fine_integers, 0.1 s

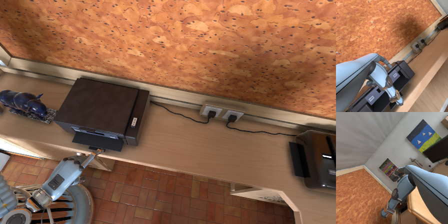R 566 -42 759, 23 97 -4, 96 -23 13, 108, tips 16 23 126, 25 155 127, 7 155 127, -11 156 122, -28 156 103. L 407 279 140, 17 39 -90, -37 -83 -43, 72, tips 17 -23 126, 16 -155 127, 7 -69 82, -10 -63 71, -20 -61 62. Camera 668 186 837, -1 49 -87, 98 18 8
56601,-4238,75941,-13557,-12250,-14542,10800,1609,2282,12634,2490,15525,12730,653,15509,12731,-1139,15581,12246,-2802,15589,10297,40664,27850,13985,-26486,5663,-1223,7226,1667,-2324,12648,1635,-15539,12705,677,-6861,8172,-968,-6285,7136,-2049,-6056,6217

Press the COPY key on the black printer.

done
